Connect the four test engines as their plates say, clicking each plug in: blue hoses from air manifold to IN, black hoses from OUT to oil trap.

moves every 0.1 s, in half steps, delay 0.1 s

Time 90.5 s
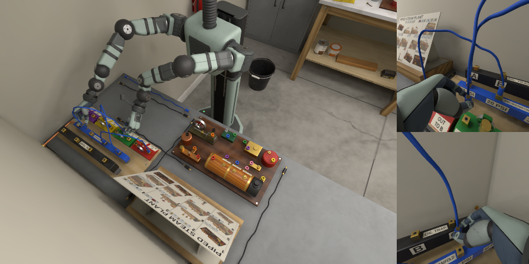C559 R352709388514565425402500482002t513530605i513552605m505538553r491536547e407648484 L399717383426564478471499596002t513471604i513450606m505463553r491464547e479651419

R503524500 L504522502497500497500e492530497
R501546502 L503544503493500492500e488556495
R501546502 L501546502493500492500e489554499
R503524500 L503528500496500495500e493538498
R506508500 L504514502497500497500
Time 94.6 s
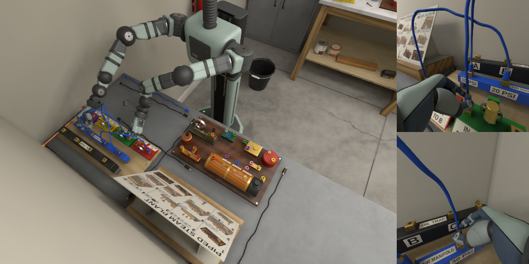C559 R352718388514565425402500483004t513529605i513553605m505538553r491536547e406655481 L399730383430567474470505595001t515470604i513450606m505463553r491464547e477663419

Rt500494500i500503500m500500502r500499504 L503502503
Rt499495500i500501500m500499506r500499504
Rm500499507r500499505
Rm500498504r500499504 Lt500483493i504520492
Rm500499503r500499504 L504500502t500494498i501507498
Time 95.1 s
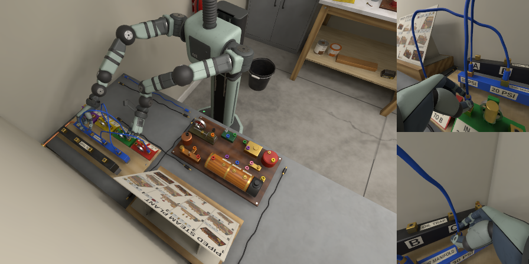C559 R352717388514565425402500482010t513524605i513556605m506536558r492535551e406654482 L399730383430567475470505595001t514470604i513450606m505463553r491464547e477663419

Rm500500502 L504496502501500502500t500501500i500499500
L506488500503500510500
L504480499506500516500t500501500
R504496502m500501501 L504478499503498513500i500500499e510494484
Rm500501501 L506482500t501502500i500498500e505500490
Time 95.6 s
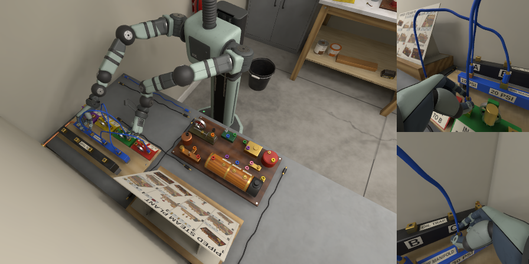C559 R352717388514565425402501482010t513524605i513556605m506536561r492534555e406654482 L399728383426563476470501595005t513472604i513448606m505463553r491464547e479661416

L506490500500500500500t500504500i500495500m500500502r500501502
L503496500m500500504r500502505
Lt499503500m500502505r500502506
Lm500501505r500502505
Rt500502500i500499500 Lt499499501i500503500m500500506r500501505
